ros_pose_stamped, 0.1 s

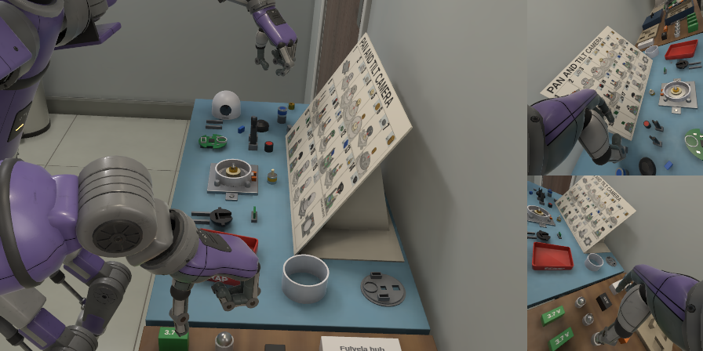R 483 -345 145, 4 -2 -100, 76 65 2, 53, tips 15 0 124, 15 92 125, 6 44 75, -10 40 66. L 442 344 158, 0 0 -100, -82 58 0, 13, tips 17 -27 107, 17 -67 108, 7 -43 74, -10 -40 66. Base. Camera 581 -783 633, -11 83 -55, 99 16 6
right_pose: {position: {x: 0.4834, y: -0.3449, z: 0.1446}, orientation: {x: 0.421, y: 0.907, z: -0.001, w: 0.022}}
right_gripper: {position: 0.0525}
right_thumb: {thumb_x: 0.0153, thumb_y: 0.0001, thumb_z: 0.1243}
right_index: {index_x: 0.0151, index_y: 0.0916, index_z: 0.1253}
right_middle: {middle_x: 0.0064, middle_y: 0.0436, middle_z: 0.0745}
right_ring: {ring_x: -0.0096, ring_y: 0.0402, ring_z: 0.0665}
left_pose: {position: {x: 0.4421, y: 0.3435, z: 0.1578}, orientation: {x: -0.460, y: 0.888, z: 0.001, w: 0.001}}
left_gripper: {position: 0.0129}
left_thumb: {thumb_x: 0.0173, thumb_y: -0.0271, thumb_z: 0.1067}
left_index: {index_x: 0.0174, index_y: -0.0669, index_z: 0.1078}
left_middle: {middle_x: 0.0066, middle_y: -0.0432, middle_z: 0.0737}
left_ring: {ring_x: -0.0097, ring_y: -0.0404, ring_z: 0.0659}
base: {forward: 0.0000, left: 0.0000, turn_left: 0.000}

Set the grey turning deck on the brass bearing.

right_pose: {position: {x: 0.5098, y: -0.3174, z: 0.1347}, orientation: {x: 0.359, y: 0.932, z: 0.002, w: 0.055}}
right_gripper: {position: 0.0499}
right_thumb: {thumb_x: 0.0153, thumb_y: 0.0025, thumb_z: 0.1244}
right_index: {index_x: 0.0151, index_y: 0.0910, index_z: 0.1254}
right_middle: {middle_x: 0.0054, middle_y: 0.0436, middle_z: 0.0746}
right_ring: {ring_x: -0.0095, ring_y: 0.0402, ring_z: 0.0664}
left_pose: {position: {x: 0.4425, y: 0.3434, z: 0.1576}, orientation: {x: -0.460, y: 0.888, z: 0.000, w: 0.001}}
left_thumb: {thumb_x: 0.0173, thumb_y: -0.0266, thumb_z: 0.1067}
left_index: {index_x: 0.0173, index_y: -0.0674, index_z: 0.1077}
left_middle: {middle_x: 0.0066, middle_y: -0.0437, middle_z: 0.0732}
left_ring: {ring_x: -0.0097, ring_y: -0.0402, ring_z: 0.0654}
base: {forward: 0.0000, left: 0.0001, turn_left: 0.000}
